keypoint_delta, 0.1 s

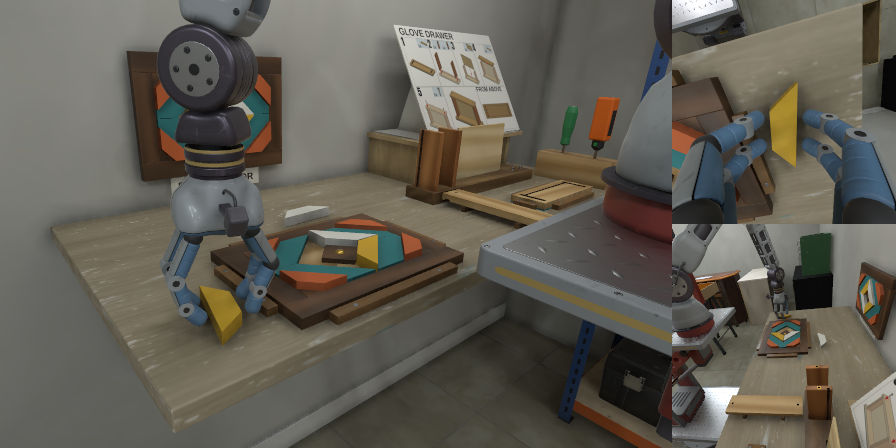R -122 263 452, -1 100 0, -88 -1 -47, 42, tips 18 -29 147, 18 29 147, -18 29 147, -18 -29 147. Camera 287, 1 34 94, 100 -4 0

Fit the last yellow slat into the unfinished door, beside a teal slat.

R500501500492500496508500504t500505500i500495500m500495500r500505500
